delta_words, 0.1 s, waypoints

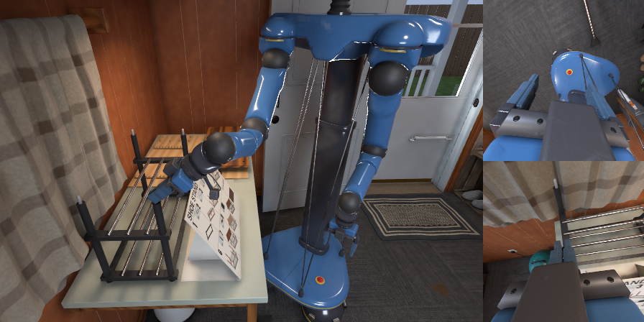R -227 434 568, -79 62 -1, -2 0 100, 7. L 380 836 762, 0 100 0, -82 0 57, 94. Base. Camera 1549, 0 50 86, 100 1 0

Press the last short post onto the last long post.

R up 2 tipaway 0 open 29 L right 0 tipaway 0 B500500500
